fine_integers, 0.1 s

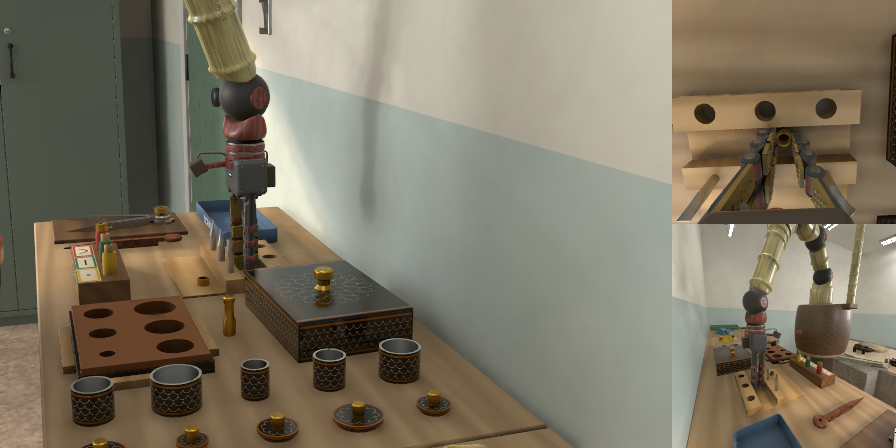R 559 291 26, 0 0 -100, 8 -100 0, 19. Camera 345 -1112 449, 25 94 -25, 97 -25 1
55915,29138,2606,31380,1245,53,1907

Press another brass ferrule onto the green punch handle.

55914,29127,2665,31400,1244,60,6
